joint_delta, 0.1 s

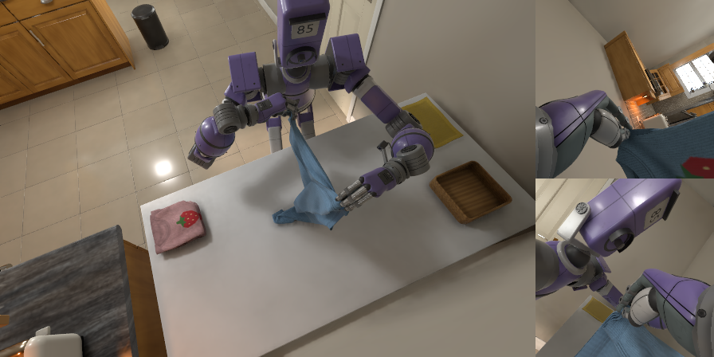R joints 91 41 -15 126 133 -77 -17, 298 -62 1166, -16 57 -80, -22 77 60, 0, tips 11 48 121, 23 49 124, 3 60 126, -13 51 122. L joints 100 33 -38 84 112 -45 -26, 627 29 1166, 22 -79 -57, -39 46 -79, 0, tips 15 -47 121, 22 -55 125, 4 -53 124, -12 -50 122. Torso joints 353. Base. Camera 888 -149 1833, -47 -2 -88, 13 99 -9

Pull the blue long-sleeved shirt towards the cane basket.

R501484463533456525516500t508525486i496485493m501485493r500500499 L477526517508517469477500t505474485i497520490m501507497r500499500 B500500500
